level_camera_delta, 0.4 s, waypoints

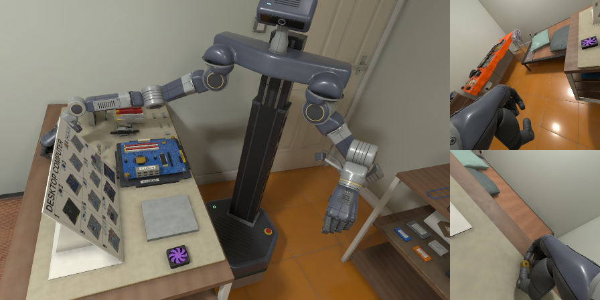R -593 786 909, 0 100 0, -82 0 -57, 5, tips 18 32 106, 18 59 108, 7 44 73, -10 40 65, -21 39 59. L 382 615 527, 0 100 0, 43 0 90, 10, tips 18 -29 107, 17 -64 108, 6 -44 74, -10 -40 66, -22 -39 59. Base. Camera 797, 8 58 81, 99 -14 0

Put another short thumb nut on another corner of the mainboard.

R503477500500500500495t501507498i501493497m500500495r500500496l501501496 L500500500500500500501t500500500i500500500m500500500r500500500l500500500 B500500500
